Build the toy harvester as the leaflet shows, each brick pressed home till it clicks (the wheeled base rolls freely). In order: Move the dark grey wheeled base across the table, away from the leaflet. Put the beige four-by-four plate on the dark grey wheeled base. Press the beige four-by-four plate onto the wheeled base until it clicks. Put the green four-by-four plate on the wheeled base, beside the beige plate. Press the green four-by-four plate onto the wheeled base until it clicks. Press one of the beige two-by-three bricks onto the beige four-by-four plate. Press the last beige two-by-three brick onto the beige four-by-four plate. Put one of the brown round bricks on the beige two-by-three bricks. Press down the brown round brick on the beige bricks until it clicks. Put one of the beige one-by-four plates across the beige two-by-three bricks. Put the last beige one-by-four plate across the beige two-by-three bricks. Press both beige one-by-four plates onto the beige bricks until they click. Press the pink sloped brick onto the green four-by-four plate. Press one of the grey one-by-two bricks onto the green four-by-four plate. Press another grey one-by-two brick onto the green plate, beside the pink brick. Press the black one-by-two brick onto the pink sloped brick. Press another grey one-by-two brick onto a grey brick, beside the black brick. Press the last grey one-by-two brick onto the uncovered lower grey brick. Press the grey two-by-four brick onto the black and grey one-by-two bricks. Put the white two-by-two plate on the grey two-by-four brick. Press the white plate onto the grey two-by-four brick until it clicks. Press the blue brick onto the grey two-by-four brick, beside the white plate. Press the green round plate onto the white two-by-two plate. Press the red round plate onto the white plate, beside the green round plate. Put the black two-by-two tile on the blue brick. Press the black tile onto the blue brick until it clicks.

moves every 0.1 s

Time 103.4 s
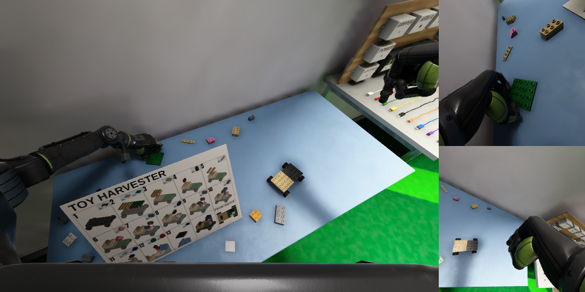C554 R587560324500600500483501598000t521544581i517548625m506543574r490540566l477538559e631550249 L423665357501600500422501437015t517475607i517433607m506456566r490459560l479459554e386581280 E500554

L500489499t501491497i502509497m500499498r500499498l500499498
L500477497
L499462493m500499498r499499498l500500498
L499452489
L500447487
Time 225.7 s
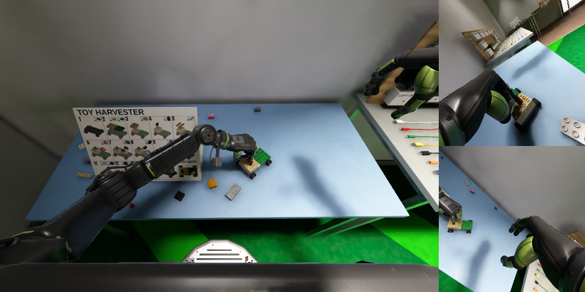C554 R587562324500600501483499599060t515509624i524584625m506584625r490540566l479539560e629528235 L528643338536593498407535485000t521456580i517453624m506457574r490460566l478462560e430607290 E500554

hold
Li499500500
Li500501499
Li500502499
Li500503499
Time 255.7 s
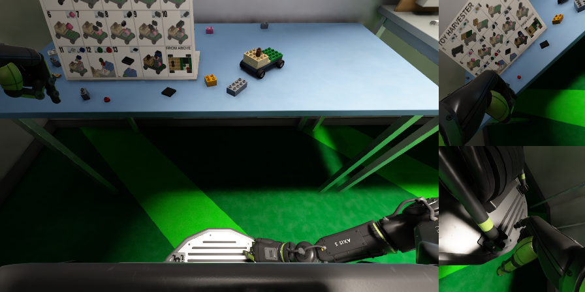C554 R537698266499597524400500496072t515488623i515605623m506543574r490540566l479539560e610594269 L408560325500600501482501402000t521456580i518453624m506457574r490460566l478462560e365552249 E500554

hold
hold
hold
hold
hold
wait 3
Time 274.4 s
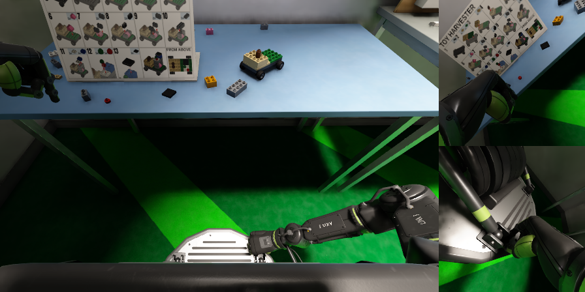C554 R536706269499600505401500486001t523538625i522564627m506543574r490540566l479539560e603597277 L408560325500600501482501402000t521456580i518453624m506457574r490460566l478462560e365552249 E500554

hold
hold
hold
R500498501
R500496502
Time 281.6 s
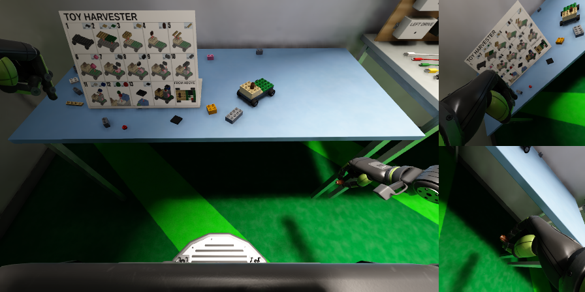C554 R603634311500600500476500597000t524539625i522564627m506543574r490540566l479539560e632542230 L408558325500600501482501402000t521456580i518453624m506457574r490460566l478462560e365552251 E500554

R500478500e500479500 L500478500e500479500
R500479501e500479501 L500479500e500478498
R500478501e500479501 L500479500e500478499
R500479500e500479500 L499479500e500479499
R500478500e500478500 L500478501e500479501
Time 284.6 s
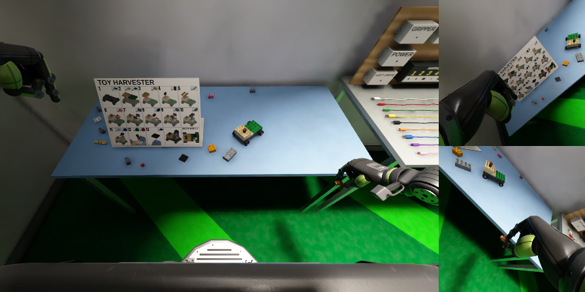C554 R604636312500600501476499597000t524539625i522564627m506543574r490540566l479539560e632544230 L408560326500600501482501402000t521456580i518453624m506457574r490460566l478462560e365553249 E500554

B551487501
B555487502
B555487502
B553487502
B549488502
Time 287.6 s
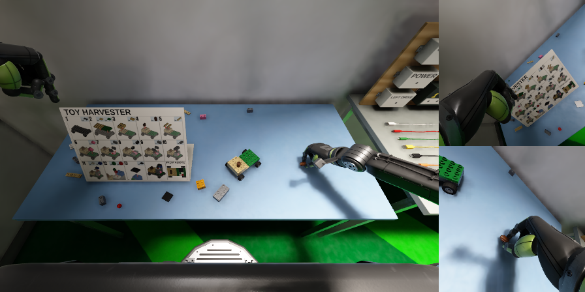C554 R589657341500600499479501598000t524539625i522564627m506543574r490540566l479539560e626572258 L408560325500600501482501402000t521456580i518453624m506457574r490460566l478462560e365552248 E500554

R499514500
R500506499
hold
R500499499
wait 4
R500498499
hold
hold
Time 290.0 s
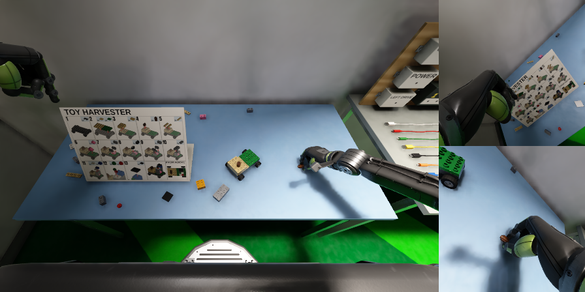C554 R589661341500600500479500598000t524539625i522564627m506543574r490540566l479539560e625575259 L408560325500600501482501402000t521456580i518453624m506457574r490460566l478462560e365552249 E500554

Rt499502499i500497499
R501499499t501500500i500499500
Rt500498500i500502500
Rt500496500i500504500
R500499499t497487499i499509499
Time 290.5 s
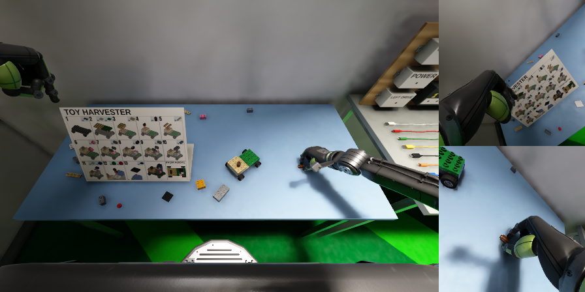C554 R589661341500600500479500598005t524535625i522567627m506543574r490540566l479539560e625575259 L408560325500600501482501402000t521456580i518453624m506457574r490460566l478462560e365552249 E500554

Rt494484499i496510498
Rt493488500i495504499
Rt494495500i495500499
R500498500t496499500i497497500
R500497500
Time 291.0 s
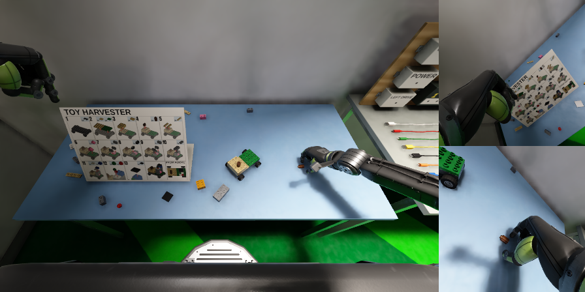C554 R589661341500600500479500598021t516522624i516572626m506543574r490540566l479539560e625575259 L408560325500600501482501402000t521456580i518453624m506457574r490460566l478462560e365552248 E500554

R500496499i499499500
Rt499500500
hold
R500498500
hold
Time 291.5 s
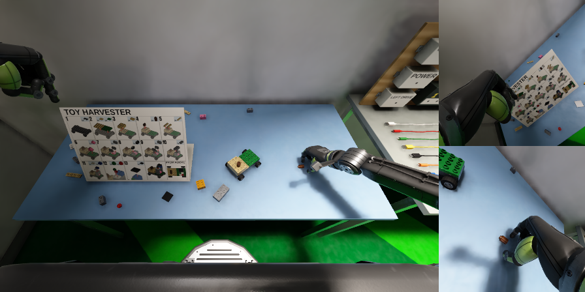C554 R589660341500600500479500598020t515522624i515572626m506543574r490540566l479539560e625574259 L408560325500600501482501402000t521456580i518453624m506457574r490460566l478462560e365552248 E500554

hold
R497499499501501494500t500501500i500499500
R495499499501501488500t500505499i500494499m500500499r500500499l500500499
R493500499502502485500t500501500i500499500m500501500l500499500
R494499499503502483500t500504499i500495499m500500499l500500499
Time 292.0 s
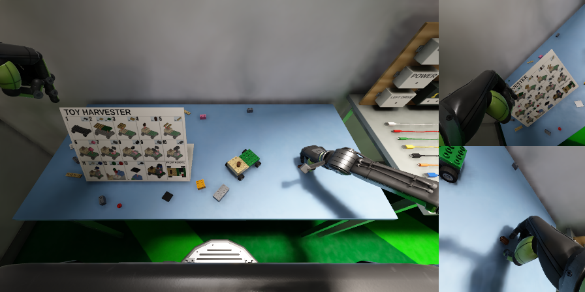C554 R588660341517598502481501598017t515525624i515569625m506544574r490540566l479539559e624577260 L408560325500600501482501402000t521456580i518453624m506457574r490460566l478462560e365552248 E500554

R493500499503502483500t500498500i500501500m500500501l500500501
R494500500502502483500t500503499i500496499m500500499l501500500
R495501500502502483500t501507499i501493499m500500497r500500497l501500497
R495502499503502483500l501500497
R495503499503501482500t499497501i499503501m500500502r500500501l500500501
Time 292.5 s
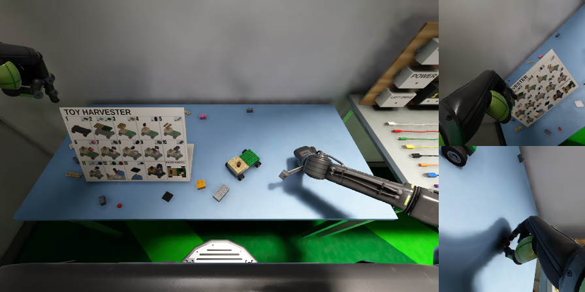C554 R586661342544589505486502599008t516530623i516563624m506543571r491540563l479539557e618586264 L408560325500600501482501402000t521456580i518453624m506457574r490460566l478462560e365552248 E500554

R495503499503501482500m500500502l500500502
R495503499503502483500t499494501m500500502
R495503499503502483500m500500501l500500501
R496503499503501485500i500501500e484512512
R497502499502501489500
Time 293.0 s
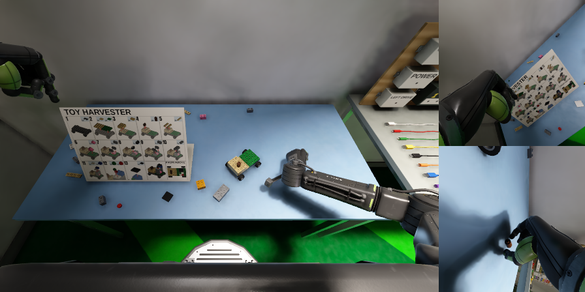C554 R585662342571570508489500599016t515525624i515569626m506543574r490540566l479539560e609594270 L408560325500600501482501402000t521456580i518453624m506457574r490460566l478462560e365552248 E500554

R498501500501500494500 L501499499
hold
R500499499500500499500
hold
hold
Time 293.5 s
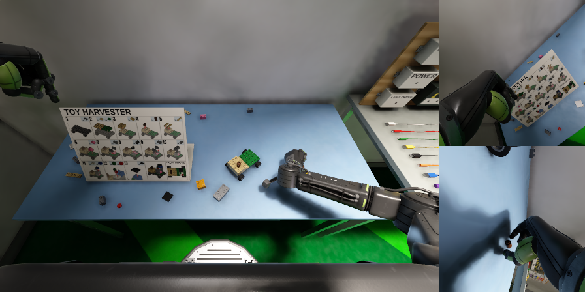C554 R584662342574567508489500599016t515525624i515569625m506543574r490540566l479539560e607596272 L408560325500600501482501402000t521456580i518453624m506457574r490460566l478462560e365552248 E500554

hold
R501500499
hold
R502501498
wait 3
Rt500504500i500495500
hold
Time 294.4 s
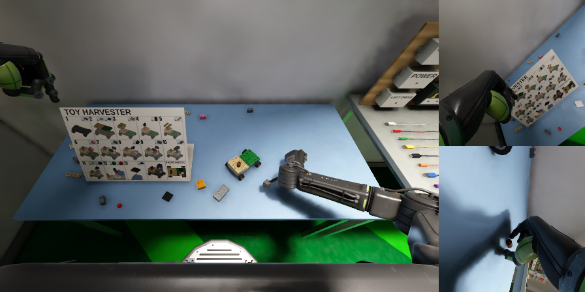C554 R585663341574567508489500599016t515525624i515569626m506543574r490540566l479539560e607596272 L408560325500600501482501402000t521456580i518453624m506457574r490460566l478462560e365552248 E500554

Rt500504500i500494500
Rt500503501i500494500
Rt500503501i501494500
Rt500504500i501494500
Rt500506500i501493500
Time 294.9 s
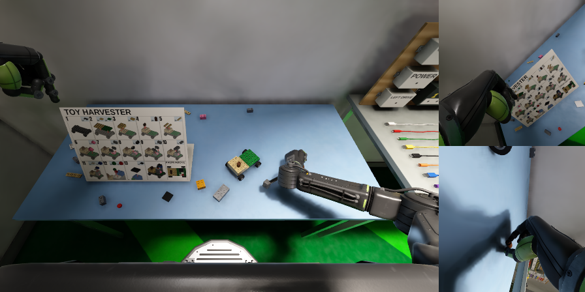C554 R585663341574567508489500599006t515531625i516561626m506543574r490540566l479539560e607596272 L408560325500600501482501402000t521456580i518453624m506457574r490460566l478462560e365552249 E500554

Rt500506500i501493500
Rt501503499i501495498
Rt501507497i501491496m500500498r500500498l500500498
Rt501509496i502489495m500500497r500500497l501500497
Rt500507498i501493498m500500497
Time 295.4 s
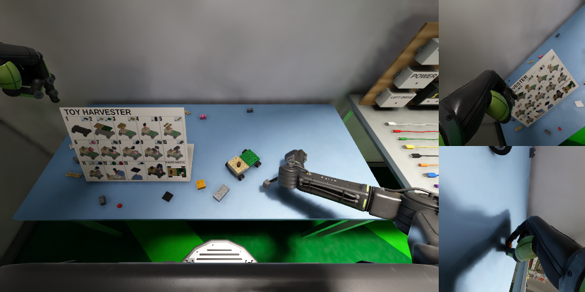C554 R585663341574567508489500599004t515532624i516558626m506543573r491540564l479539558e607596272 L408560325500600501482501402000t521456580i518453624m506457574r490460566l478462560e365552249 E500554

Rt500505499i500496499m500500497r500500497l501500497
Ri501496499m500500497
Rm500500497l500501498
Rr499501499
hold
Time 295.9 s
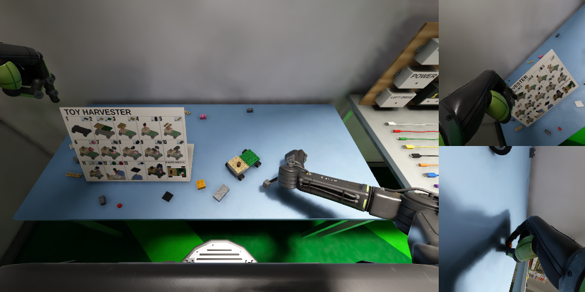C554 R585663341574567508489500599004t515531625i516558626m507544568r490540561l479540555e607596272 L408560325500600501482501402000t521456580i518453624m506457574r490460566l478462560e365552249 E500554

R501498500500500503500t501507498i501494498r499501499
R502495500499500507500t501508498i501493498m500501499r500501498l500501499
R502493500499500512500t501507498i501494498m500501498
R503493500499500516500t501505499i501495499m500500499r500501499
R504494499498500519500
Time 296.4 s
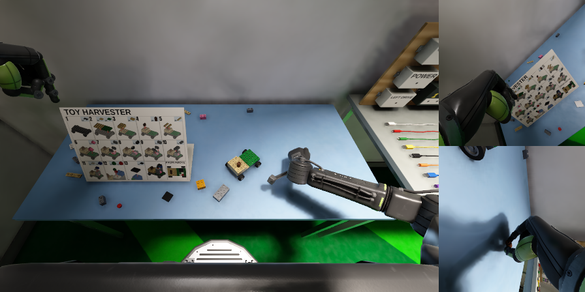C554 R585661341560580507489500599004t515532624i516559626m507544567r490541559l479541554e612592269 L408560325500600501482501402000t521456580i518453624m506457574r490460566l478462560e365552248 E500554

R504495499498500519500m500499501r500500501l500499501
R504496500498500519500i500495498
R503496500498500519500
R504496500498500519500
R504497500498500519500
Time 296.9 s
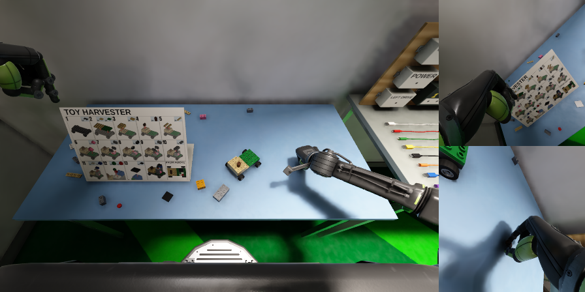C554 R585660342528596503489500599004t515532625i516558626m507544568r490541560l478540555e620584262 L408560325500600501482501402000t521456580i518453624m506457574r490460566l478462560e365552248 E500554

R504497500498500519500
R504497499498500519500
R504497500498500519500
R504497500498500519500
R504498499498500518500
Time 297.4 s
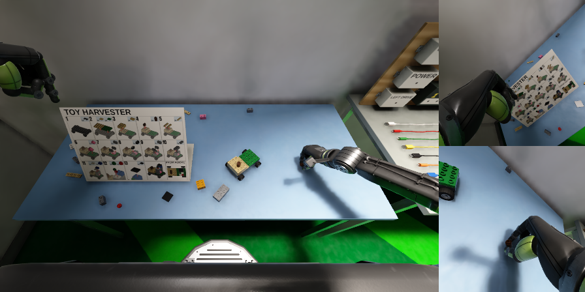C554 R586659342493600499488500599004t515532625i516558626m507544568r490541560l478540555e624577258 L408560325500600501482501402000t521456580i518453624m506457574r490460566l478462560e365552249 E500554

R504499499498500518500
R503498500498501517500
R503499499498501516500
R503500499499500515500
R503500500499500516500e497515492
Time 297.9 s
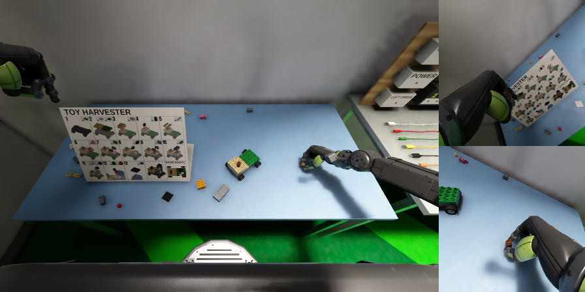C554 R587659342467594496489500599004t515532625i516558626m507544568r490541560l478540555e625574258 L408560325500600501482501402000t521456580i518453624m506457574r490460566l478462560e365552249 E500554

R501502499498500518500
R502503498498500519500
R502502500499500519500
R502502500499500516500
R501503499499500513500
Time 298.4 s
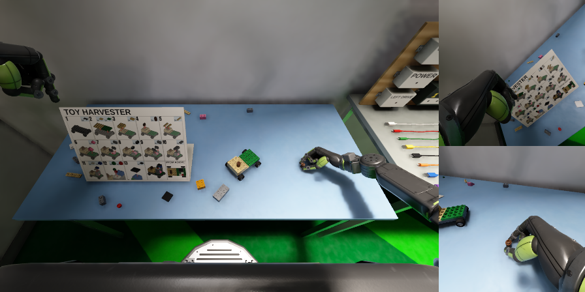C554 R587660342439579493489500599004t515532625i516558626m507544568r490541560l478540555e620587256 L408560325500600501482501402000t521456580i518453624m506457574r490460566l478462560e365552249 E500554

R500502499499500508500
hold
hold
hold
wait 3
R500498500
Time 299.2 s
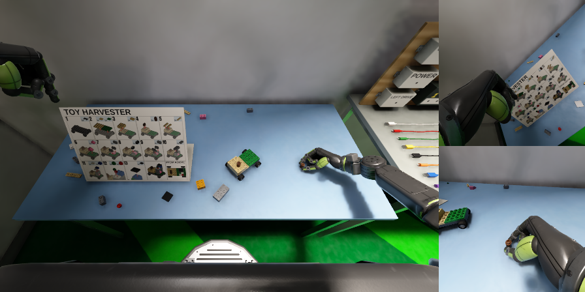C554 R586660342433574492489500599004t515532625i516558626m507544568r490541560l478540555e619589256 L408560325500600501482501402000t521456580i518453624m506457574r490460566l478462560e365552249 E500554

hold
hold
R500500499
R500502499
hold
R500501499
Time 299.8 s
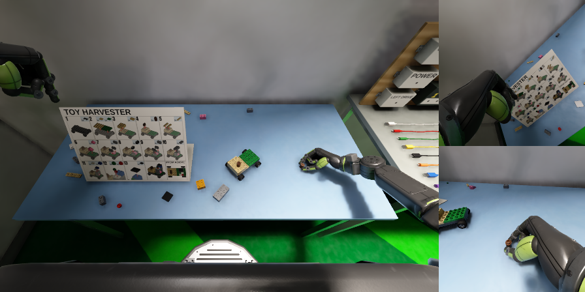C554 R586661342433574492489500599004t515532625i516558626m507544568r490541560l478540555e618590257 L408560325500600501482501402000t521456580i518453624m506457574r490460566l478462560e365552249 E500554

hold
hold
hold
R499500499
R499501499
R500502499
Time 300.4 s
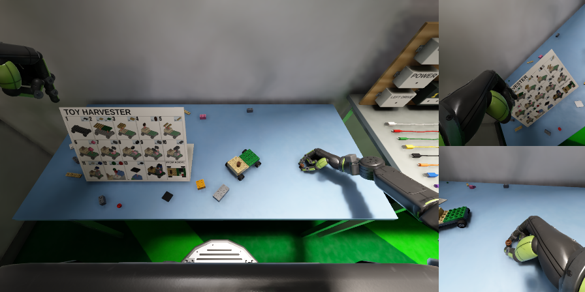C554 R586662342434574492489500599004t515532625i516558626m507544568r490541560l478540555e618590257 L408560325500600501482501402000t521456580i518453624m506457574r490460566l478462560e365552249 E500554

R500502499
R500502499t500506498i501496499
R500503499
Rt499506498i501495499
R499501499t498507498r500500499l501500499
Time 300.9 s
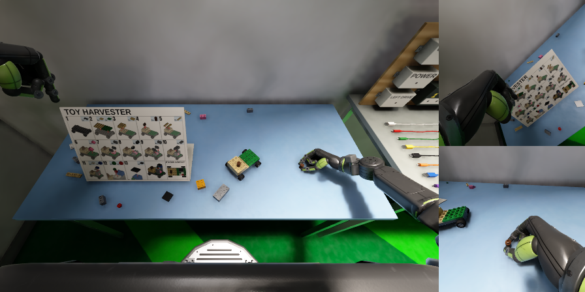C554 R587662342433574493489500599004t517531624i516558626m507544568r490541560l478540555e618591258 L408560325500600501482501402000t521456580i518453624m506457574r490460566l478462560e365552249 E500554

Rt498509498i501494498m500501499r500501499l501501499
Rt498510498i500493498m500501498r500501498l500501498
Ri501492497m500500497r500501498l500501498
Rm500500497r500501497
Rt499510497l500501498
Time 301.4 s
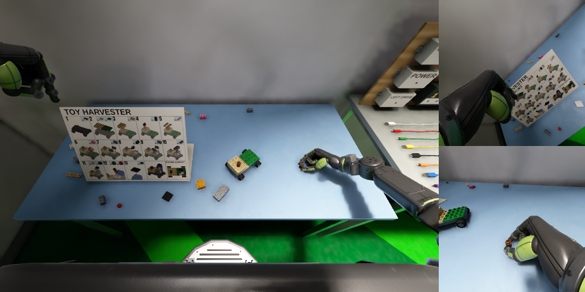C554 R587662342433574492489500599004t516532625i516558625m507544565r490543557l478541552e618591257 L408560325500600501482501402000t521456580i518453624m506457574r490460566l478462560e365552249 E500554

Rm500501498
hold
R500499500
hold
hold
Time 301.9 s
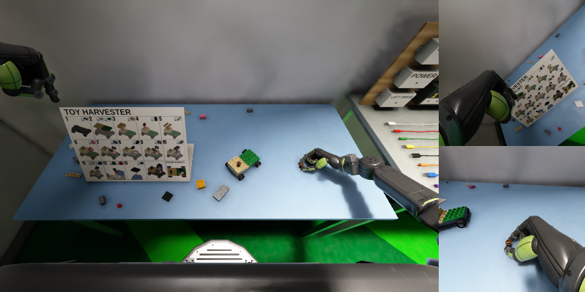C554 R587662342433574492489500599004t515532624i516558626m507545563r490543556l478542551e618591257 L408560325500600501482501402000t521456580i518453624m506457574r490460566l478462560e365552249 E500554

hold
Rt499508498i501492498
R500500499t500504499i501497499
R500501498t500499500i500501500
Rt500497500i500502500
Rt499495500i499504500
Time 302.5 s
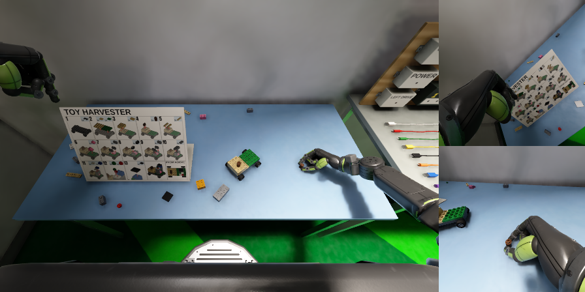C554 R587662342433574492489500599006t516531624i516560626m507545563r490543556l478542551e618591257 L408560325500600501482501402000t521456580i518453624m506457574r490460566l478462560e365552249 E500554

Rt499488500i499513500m500500502r500498502l500499501
Rt499487500i499515499m500498507r500499504l501498505
Rt499487500i499515499m500499505l500499503
Rt498492499i498511499m500499507r500499506l501498505
Rt498497500i499507500m499500506l500499504
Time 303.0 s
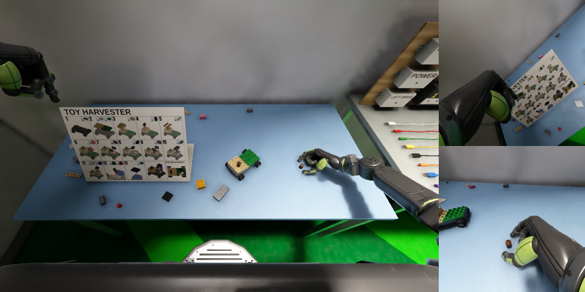C554 R587662342433574492489500599027t516518624i515575624m507544569r490541561l478540555e618591257 L408560325500600501482501402000t521456580i518453624m506457574r490460566l478462560e365552249 E500554

Rt499506500i500500501r500499505l501499504
Rt500512499i501493500m499500500r500500501l500500501
Rt500514499i501491500m500500497r500500497l501500497
Rr500500497l501500497
Ri500495499m501500497r500500497
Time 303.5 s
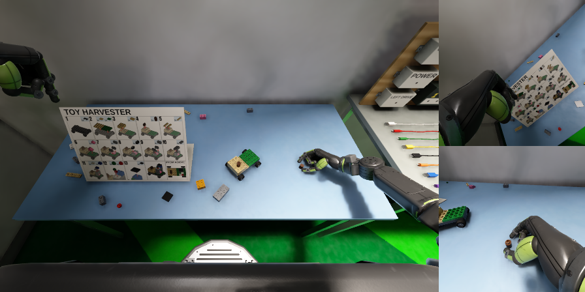C554 R587662342433574493489500599012t516529623i516570625m506543571r491540562l479539556e618591257 L408560325500600501482501402000t521456580i518453624m506457574r490460566l478462560e365552249 E500554

Rt500501500m501500497r500500497l500501498
Rt499498500i499499500m500500497l500500498
Rt499496501m500500497r499501498l500501498
Rt499495501i500502501l500501500
R499495499t499495501m500500501r499501501
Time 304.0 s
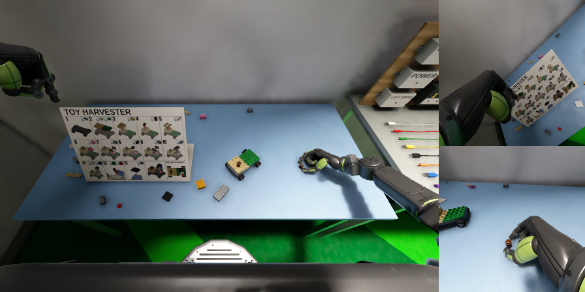C554 R587662342434574492489500599012t516528624i516567625m507543567r490541559l479540554e618591257 L408560325500600501482501402000t521456580i518453624m506457574r490460566l478462560e365552249 E500554

R499488499i500503501m500500502r500500502l500500502
R499482500501500492500t499495501i499503501m500500506r500498504l501497504
R499480500502500482500m500500506l501498504
R497483499502500479500t500498500r500499503
R497488499502500481500r500500502
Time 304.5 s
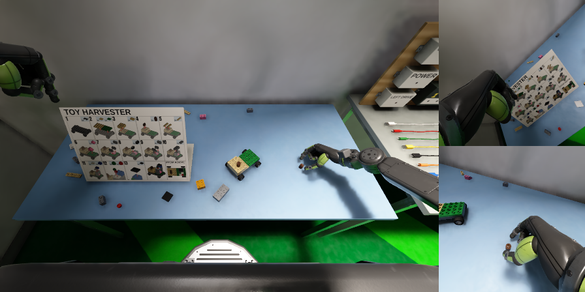C554 R586655342453588494489501599020t515522625i515571626m507543573r490539564l479538558e624579255 L408560325500600501482501402000t521456580i518453624m506457574r490460566l478462560e365552249 E500554

R497491500502500483500l500500501e507475507
R498492499502500484500r500501501e505478507
R498491498502499484500r500501501l500501501
R497492498502499484500r500501501
R498492499502500484500
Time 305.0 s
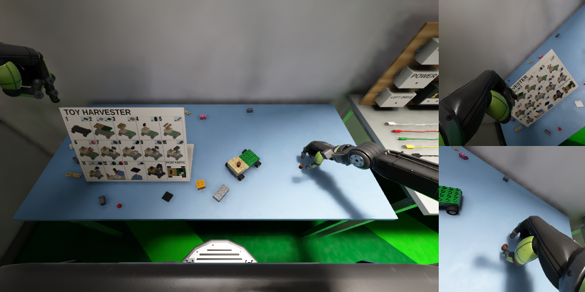C554 R586652341481598497488501599020t515522624i515571626m507543574r490540566l479539559e627570257 L408560325500600501482501402000t521456580i518453624m506457574r490460566l478462560e365552248 E500554

R498491500502501483500
R498490501502501484500
R499492501502500490500
R500496500501500496500
hold
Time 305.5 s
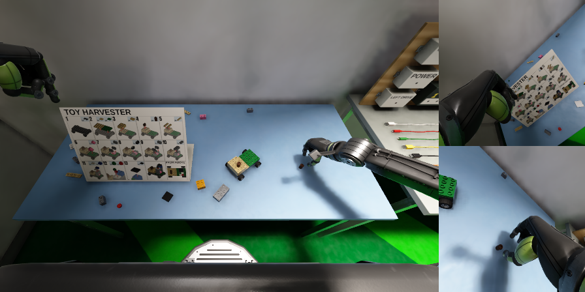C554 R586649342500600500489500599020t515522624i515571626m507543574r490540566l479539560e626571258 L408560325500600501482501402000t521456580i518453624m506457574r490460566l478462560e365552249 E500554

hold
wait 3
Rt500497501i500505501
Rt500487502i500513501
Rt500478501i500525500
Rt500474499i500527498
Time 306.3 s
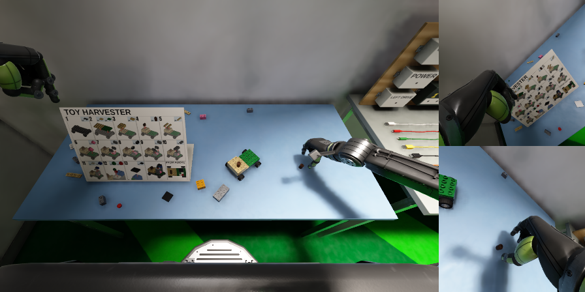C554 R586649342500600500489500599038t515511626i515585627m506543574r490540566l479539560e626571258 L408560325500600501482501402000t521456580i518453624m506457574r490460566l478462560e365552249 E500554

Rt500481498
Rt500487498i500510498
Rt500492498i500504499
hold
hold
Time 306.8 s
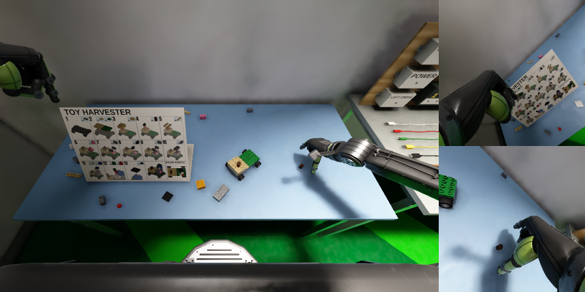C554 R586649342500600500489500599070t515488623i515605624m506543574r490540566l479539560e626571258 L408560325500600501482501402000t521456580i518453624m506457574r490460566l478462560e365552249 E500554

R501499499t500508501i500496501
R501500498500501500500t500511501i500484500
Rt500514501i500484499
R500500498500502500500t500511497i500487494
Rt500511491i501487483
